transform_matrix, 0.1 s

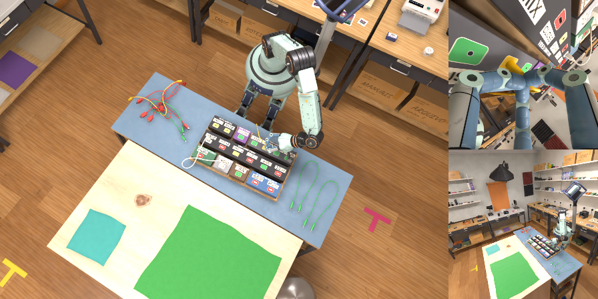R 409 211 80, 27 -71 -66, 21 -62 75, 0, tips 0 -5 131, 8 4 135, -8 3 135. Base. Camera 1095 351 1626, -34 -18 -92, -52 85 2
matrix: 0.939 0.213 0.270 0.409 0.344 -0.620 -0.705 0.211 0.018 0.755 -0.656 0.080; gripper: 0.000; thumb: 0.000 -0.005 0.131; index: 0.008 0.004 0.135; middle: -0.008 0.003 0.135
base: 0.000 0.000 0.000

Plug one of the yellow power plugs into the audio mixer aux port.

matrix: 0.939 0.212 0.271 0.408 0.343 -0.621 -0.705 0.213 0.019 0.755 -0.656 0.084; gripper: 0.006; thumb: 0.000 -0.018 0.132; index: 0.015 0.009 0.131; middle: -0.015 0.009 0.131
